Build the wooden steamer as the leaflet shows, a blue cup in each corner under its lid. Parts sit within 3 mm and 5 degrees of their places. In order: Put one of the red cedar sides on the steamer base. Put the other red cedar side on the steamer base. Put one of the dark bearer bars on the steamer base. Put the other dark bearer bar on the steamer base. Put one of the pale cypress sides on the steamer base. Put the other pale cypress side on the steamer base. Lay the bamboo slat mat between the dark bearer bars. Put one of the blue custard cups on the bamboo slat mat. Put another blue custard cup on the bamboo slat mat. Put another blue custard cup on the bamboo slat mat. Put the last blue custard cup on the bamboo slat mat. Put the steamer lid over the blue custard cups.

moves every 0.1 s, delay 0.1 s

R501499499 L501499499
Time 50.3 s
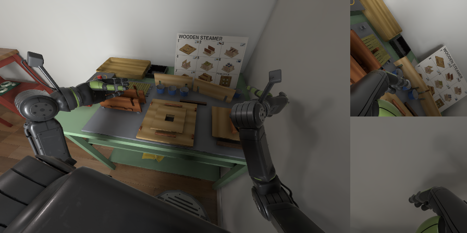C551 R588575341524528593596510472096t515488623i521606624m504606625r487607622l472604602e578616260 L458566341596510527529461413096t515512623i521394624m504394625r487393622l472396602e412618268 E520551

hold
Li501500500r500511501l500502501
Li502500500m501500500r500542494l502524507
Li502500500m502500500r502563467l506554496
Lr503551448l507561468
Ll505539455
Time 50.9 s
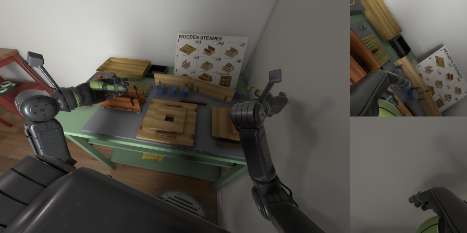C551 R588575341524528593596510472096t515488623i521606624m504606625r487607622l472604602e578616260 L458566341596510527529461413096t515512623i523395624m505394625r488437614l474423609e412618268 E520551

Ll501512464
Ll500500486
Lt500499500i501501500m500501500r500499495l500499494
L499499501500501502500t500488501i500515501m500512500
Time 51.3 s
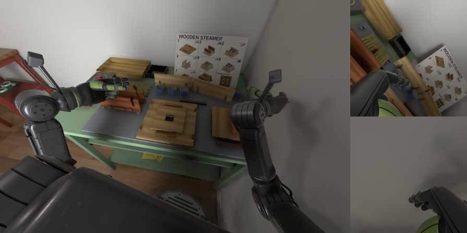C551 R588575341524528593596510472096t515488623i521606624m504606625r487607622l472604602e578616260 L458566341596510527529461413096t515512623i523395624m506394625r490461570l478462563e412618268 E520551

L496499503499502504500i500515501
L493500506498505507500t500486501i500513500m500512500r500500499
L490503508498508511500t500488500i500511500m500512500
L488507510499509513500t500487500i500512500m500512500
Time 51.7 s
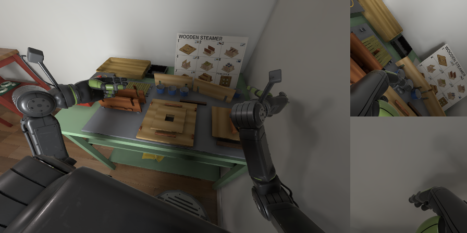C551 R588575341524528593596510472096t515488623i521606624m504606625r487607622l472604602e578616260 L456566343596515524528461412077t515500624i523410625m506406625r490460566l478461560e408616271 E520551

L487510511499510514500t500488500i500512500m500512500
L487511511500510515500t500488500i500512500m500512500
L488512511500510515500t500490500i500511500m500512500
L488513511501510515500t500491500i500505500m500511500
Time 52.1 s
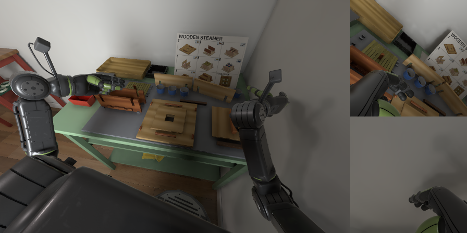C551 R588575341524528593596510472096t515488623i521606624m504606625r487607622l472604602e578616260 L451571347593535510523465409047t515485624i523425625m506421625r490460566l478461560e400608275 E520551

L487513510502510515500t500498500i500503500m500505500
L487513510502509515500t500497500m501503500
L488513510502509515500i500502499m500502499
L488513510503510515500t501488498i500506499m500506498r500500498l501499498
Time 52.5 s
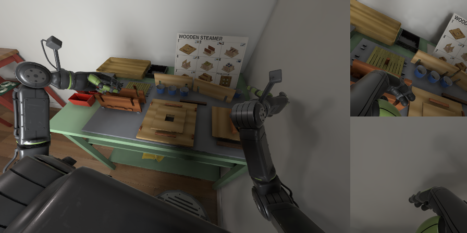C551 R588575341524528593596510472096t515488623i521606624m504606625r487607622l472604602e578616260 L445578352584555497516471406032t515478624i523431625m506431625r490460566l478461560e395600278 E520551

L488514510504510515500t500495499i500503500m500503499r500500499l500500499
L488514510505510515500t501489497i500505499m500505499r500500497l500499498
L489514510506509514500t499505501i500497501m500497501r500500501l500500501
L488514510506509514500
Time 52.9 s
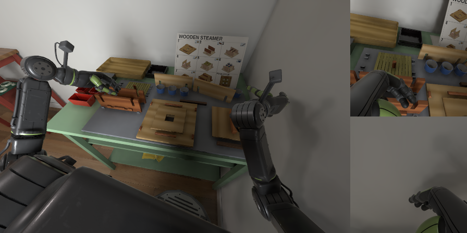C551 R588575341524528593596510472096t515488623i521606624m504606625r487607622l472604602e578616260 L439586356568572489507479403019t516469623i523435625m506435624r490460565l478461559e391594280 E520551

L488515509506510514500t499507502
L488515509507510513500
L489515509508510513500
L489515509508509512500
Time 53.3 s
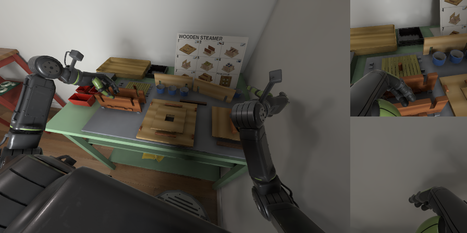C551 R588575341524528593596510472096t515488623i521606624m504606625r487607622l472604602e578616260 L433593361551585488496488401028t515475625i523432626m506432625r490460566l479461560e389591281 E520551

L490514508508508511500
L492511506506507509500
L495507503505505506500
L497503501503502503500
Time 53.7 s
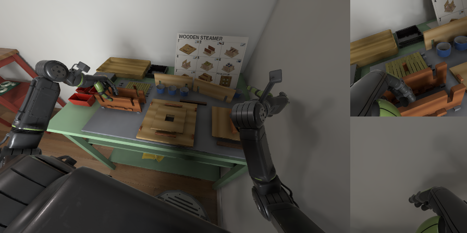C551 R588575341524528593596510472096t515488623i521606624m504606625r487607622l472604602e579616260 L428600365535593492485497401028t515475625i523432626m506432625r490460566l479461560e389590281 E520551

L499501499
Lm500499501
L500501499500500500500m500498501
hold
hold
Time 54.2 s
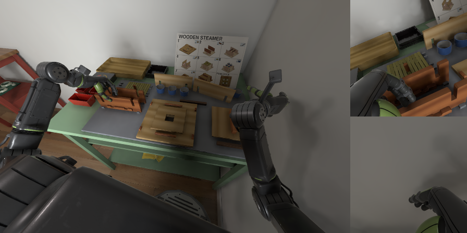C551 R588575341524528593596510472096t515488623i521606624m504606625r487607622l472604602e578616260 L426600366532595495483500402028t515475625i523432626m506433624r490460566l479461560e389591280 E520551

L503503502m500497502
L506506508t500499500i500501500m500498502
L506511508m500498502
L505517503t500498500
L504522499i500501500m500497503
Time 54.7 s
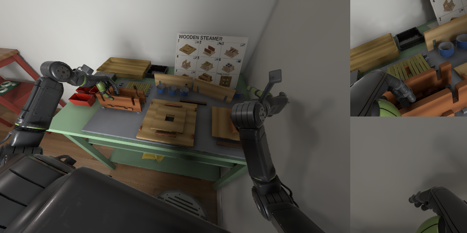C551 R588575341524528593596510472096t515488623i521606624m504606625r487607622l472604602e578616260 L427601369532595496483502401025t515474625i523433626m506436623r490460566l479461560e389590282 E520551

L503525497t500498500i500502500m500493505
L501524497496500499500t500494500i500506500m500495507
Li500506500
L500521497t500494500i500506500
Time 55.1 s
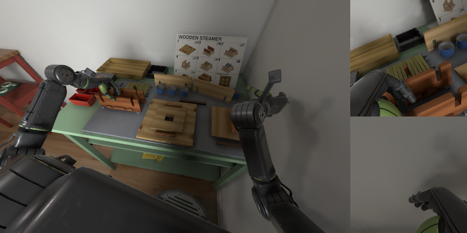C551 R588575342524528593596510472096t515488623i521606624m504606625r487607622l472604602e578616261 L427603371532595498483504402016t515472625i523435626m506447615r490460566l479461560e389592283 E520551

Lt500499500i500506500m501490511
hold
Lt500499499
Lm501489511
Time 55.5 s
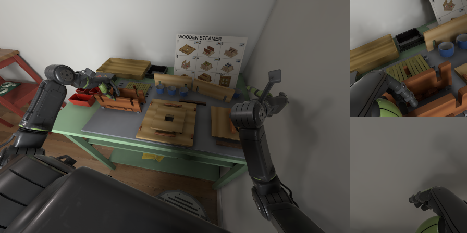C551 R588575342524528593596510472096t515488623i521606624m504606625r487607622l472604602e577616261 L427603371532595498483504402010t515471625i524443626m506449614r490460566l479461560e389592282 E520551

Lm501489511
hold
Lt501489498i500504499m501486511
Lt502479494i499509497m501490510r500500497l500500498
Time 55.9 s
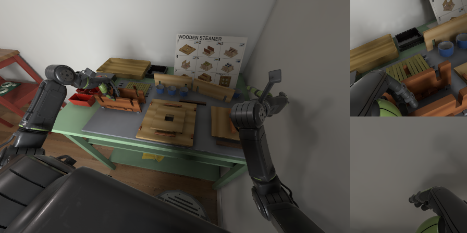C551 R588575342524528593596510472096t515488623i521606624m504606625r487607622l472604602e577616261 L427603371532595498483503402010t514472625i523444626m505451614r490460566l479461560e389592282 E520551

Lt503470489i497513494m500494508l501500497
L500515497t503471489r500500497
L500506497i497511495m500497507r500500497l501499497
L502491497496502499500t503474490r500500497
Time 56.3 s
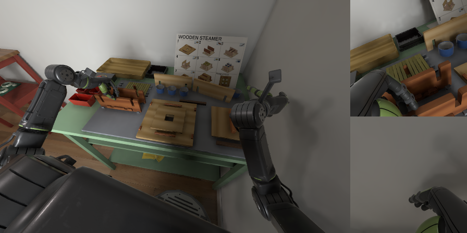C551 R588575342524528593596510472096t515488623i521606624m504606625r487607622l472604602e578616261 L427603370532595497483503402001t515464623i522448624m505448616r490460563l479461557e389591283 E520551

L506475497497506499500t501486494i499509497m500496505r500500497l500500498
L510463495499511499500t501487494i499510496m500498502r500500497l500500498
L514464492500516499500t502487495i499508496m500503500l500500498
L516472490500519499500t502488495r500499498l500499498
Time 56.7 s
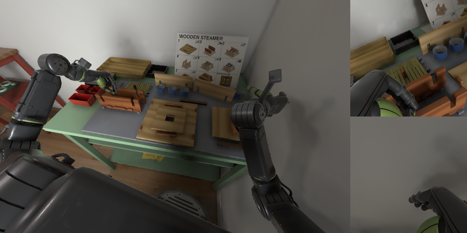C551 R588575341524528593596510472096t515488623i521606624m504606625r487607622l472604602e579616259 L430595368532594491474499403000t515454620i523448625m506445621r490460560l479460554e388585285 E520551

L515479491500519499500t500509504i500496501m501498504r500500507l500501506
L514485492500518499500t500504502i500499500m500496502l500501506
L514488492501518500500t500508503i500497501m500498503
L509493494501512500500l500500502
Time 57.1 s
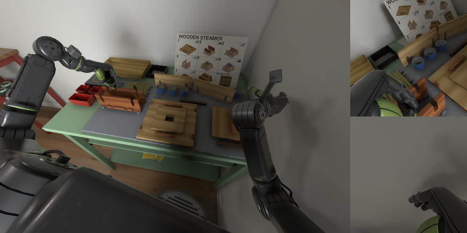C551 R588575341524528593596510472096t515488623i521606624m504606625r487607622l472604602e578616260 L436585364529594483449499414000t515458623i523446625m506444624r491460564l479461558e388577291 E520551

L504496497
hold
hold
B500501500
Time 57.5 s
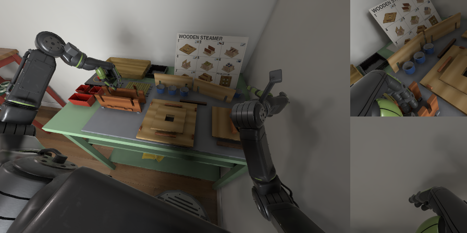C551 R588575341524528593596510472096t515488623i521606624m504606625r487607622l472604602e578616259 L438584363526594480440500420004t515462624i523444625m506444626r491460566l479461560e388576293 E520551

B498508498
B495518496
B492530494
B489540493
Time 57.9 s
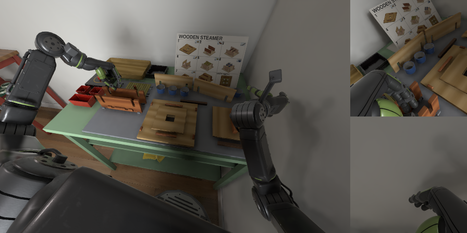C551 R588576341524528593596510472096t515488623i521606624m504606625r487607622l472604602e576616260 L437584363526595480440500420004t515462624i523444625m506444626r491460566l479461560e386576293 E520551

B487548491
B486553490
B486555489
B487554489
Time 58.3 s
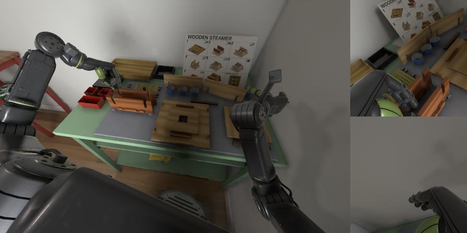C551 R588575341524528593596510472096t515488623i521606624m504606625r487607622l472604602e578616260 L438584363527594480440500420004t515462624i523444625m506444626r491460566l479461560e388576293 E520551

B487552490
B488546491
B490538492
B493528494
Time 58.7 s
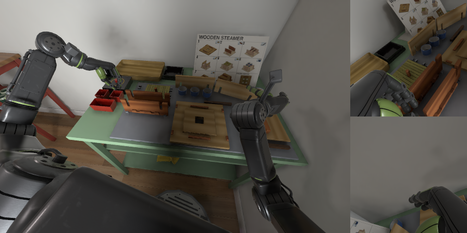C551 R589575341524528593596510472096t515488623i521606624m504606625r487607622l472604602e579616259 L438584363527594480440500420004t515462624i523444625m506444626r491460566l479461560e389576293 E520551

B496517497
hold
L503498499
hold
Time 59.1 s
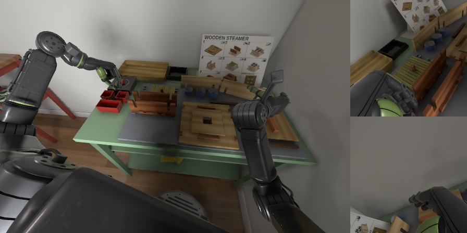C551 R589575341524528593596510472096t515488623i521606624m504606625r487607622l472604602e580616259 L439584363527594480440500420004t515462624i523444625m506444626r491460566l479461560e390576293 E520551

hold
hold
hold
hold
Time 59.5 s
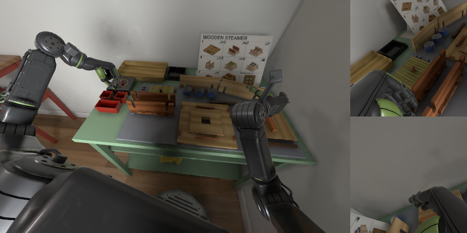C551 R588575341524528593596510472096t515488623i521606624m504606625r487607622l472604602e578616260 L438584363526594480440500420004t515462624i523444625m506444626r491460566l479461560e388576293 E520551

hold
L506497498502498501500t500503500i500498500m500498500
L510497498504495502500t500512500i500488500m500488500
L518502497505491503500
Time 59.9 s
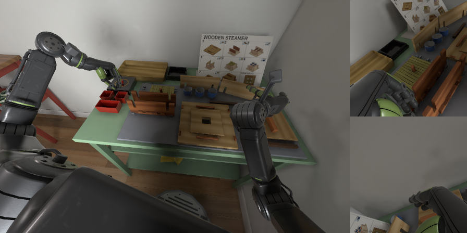C551 R588575341524528593596510472096t515488623i521606624m504606625r487607622l472604602e579616259 L439584363526595481441501419005t515463624i523444625m506444626r491460566l479461560e388576292 E520551

L527507496507487504500
R500499499 L535512495507484504500
L539516495505483502500
L540518495501483499500
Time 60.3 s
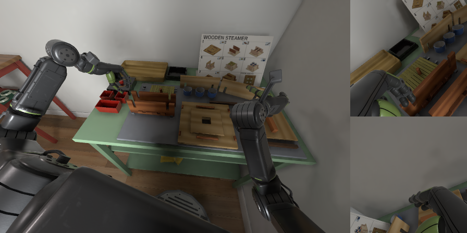C551 R588575341524528593596510472096t515488623i521606624m504606625r487607622l472604602e579616260 L449587362523597494456505410027t515474624i523432625m506432626r491460566l479461560e388579290 E520551

L539518496498483496500
L535518497496485494500
L531516497495487494500
L522511497495491496500
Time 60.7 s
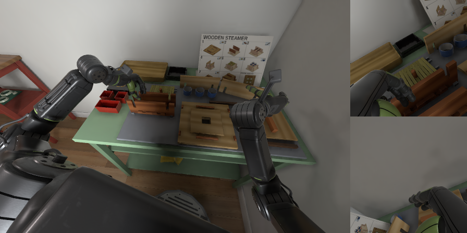C551 R588575341524528593596510472096t515488623i521606624m504606625r487607622l472604602e578616260 L465596361528596498479505402027t515474624i523432626m506432626r491460566l479461560e392584295 E520551

L514507497497494497500
L507503498
hold
L500498499500500500500
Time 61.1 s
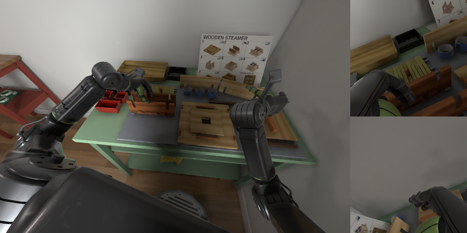C551 R588575341524528593596510472096t515488623i521606624m504606625r487607622l472604602e578616260 L472600360533594497489501401027t515474624i523432626m506432626r491460566l479461560e397589297 E520551

hold
L501500499
L501505497
L502511496499499500500t500499500i500501500m500501500
L501514497
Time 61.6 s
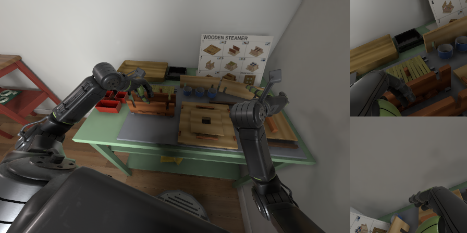C551 R588575341524528593596510472096t515488623i521606624m504606625r487607622l472604602e578616260 L472601360533594497489500401027t515474624i523432626m506432626r491460566l479461560e397589297 E520551

L501514498
L500513499t500495499i500503499m500503499r500500499l500500499
L500511498t500501500i500501500m500501500r499500500l501500500
Lt499500500
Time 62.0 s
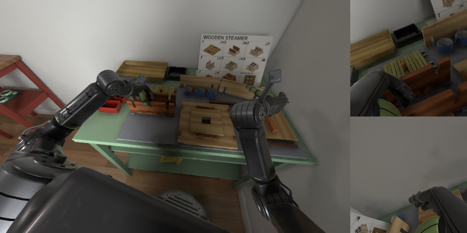C551 R588575341524528593596510472096t515488623i521606624m504606625r487607622l472604602e578616260 L472607360533594496490499401024t515473624i523434625m506433625r491460566l479461559e397591295 E520551

L501501499r500500501
L501499499
Lt500496501i500505500m500505500
hold
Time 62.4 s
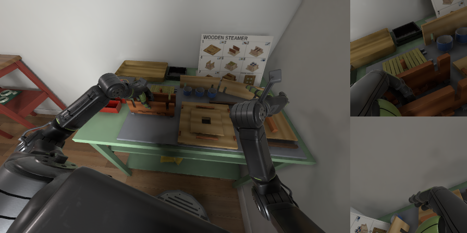C551 R588575341524528593596510472096t515488623i521606624m504606625r487607622l472604602e578616260 L472609360533594496490499401024t515473624i523434625m506434626r490460566l479461560e397592294 E520551

Lt500495500i500506500m500506500
Lt500494500i500506500m500506500
Lt500494500
Lt500499499i500501499m500501499
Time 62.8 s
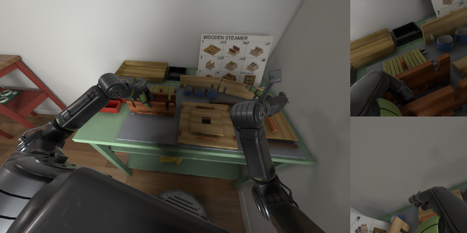C551 R588575341524528593596510472096t515488623i521606624m504606625r487607622l472604602e578616260 L472609360533594496490499401012t515467625i523440626m506441626r490460566l479461560e397592294 E520551

Lt501490496i499505498m500505497r500500498l500500499
Lt502482493i498509497m500509496r500500497l500500497
L501494499t503477491i498511496m500511495
L501486499t503476490i498512495m499512494r500500497l501500497
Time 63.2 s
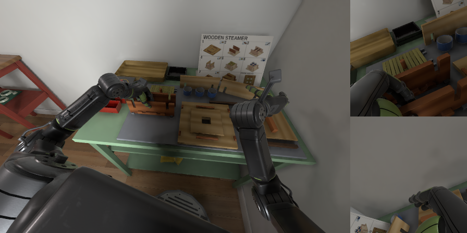C551 R588575341524528593596510472096t515488623i521606624m504606625r487607622l472604602e578616260 L472609360533594496490499401008t515465624i523443625m506442625r490460565l479461558e397592294 E520551

L508478500t503475490i498512495m499512494r500500497l501499497
L521473501
L534471502r500500497l500500498
L542472503t503476490l500500498
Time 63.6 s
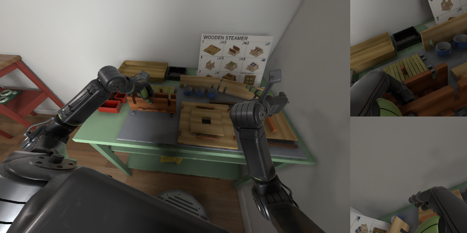C551 R588575341524528593596510472096t515488623i521606624m504606625r487607622l472604602e578616260 L476601360533594496490499401007t515464624i523443625m506443625r491460561l479460555e401591300 E520551

L546474503t502478491i498511496m499511495r500500497l500500498
L547476502t502479492l500499498
L547477502i499510496m499510495r499499498
L548479502t502480492
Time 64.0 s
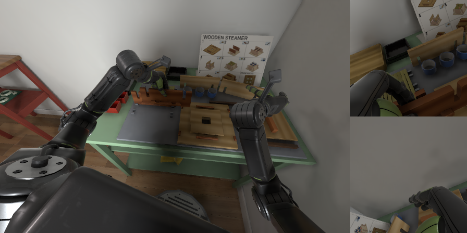C551 R588575341524528593596510472096t515488623i521606624m504606625r487607622l472604602e578616259 L495591362533594496490499401007t515464624i523443625m506443625r491460558l479460552e419591315 E520551

L550482503t502481493l500499499
L551486503i498509496r500498499
L551490503i498509497m499509496l500499499
L551495503t502482493
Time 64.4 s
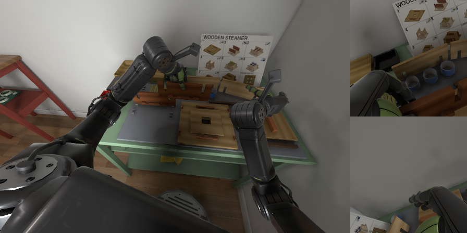C551 R588575341524528593596510472096t515488623i521606624m504606625r487607622l472604602e578616260 L516584364533594496490499401007t515465624i524443625m506443625r490459557l478459551e440587325 E520551

L549504503
L546515502
L537525502
L526533501
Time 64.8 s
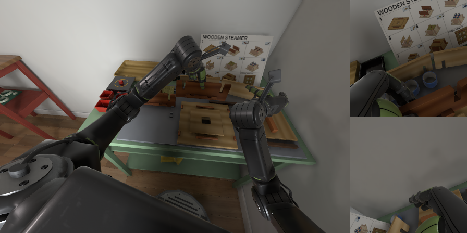C551 R588575341524528593596510472096t515488623i521606624m504606625r487607622l472604602e577616260 L536586365533594496490499401007t515464624i524443625m505443625r490458556l478458551e458585327 E520551

L513533500501499499500
L505525500
L501513499
L499505499
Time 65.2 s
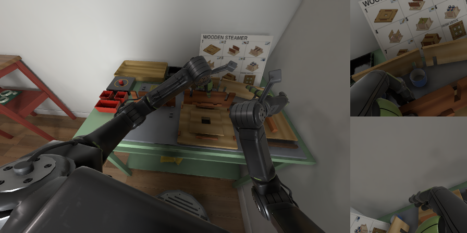C551 R588575341524528593596510472096t515488623i521606624m504606625r487607622l472604602e577616259 L544599366534594497491500400007t515464624i524443625m505443625r490458556l478458551e461591324 E520551

L499500499500500500500
hold
hold
hold
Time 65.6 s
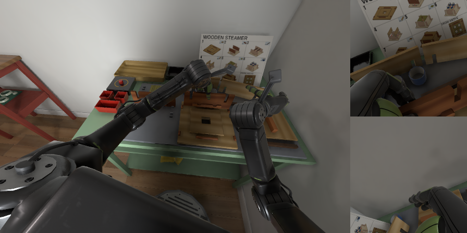C551 R588575341524528593596510472096t515488623i521606624m504606625r487607622l472604602e578616259 L544600366534594496491500400007t515464624i524443625m505443625r490458556l478458551e461592323 E520551

hold
L499497499
hold
L500497499
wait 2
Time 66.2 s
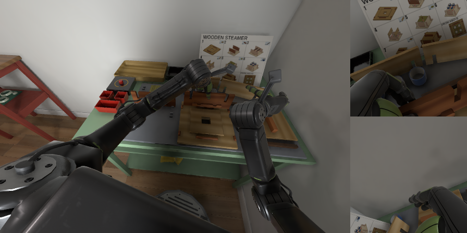C551 R588575341524528593596510472096t515488623i521606624m504606625r487607622l472604602e578616259 L544600366534594496491500400007t515464624i524443625m505443625r490458556l478458551e461592323 E520551

L499503498502500499500
L498507498504500498500
L498509498
L499508498
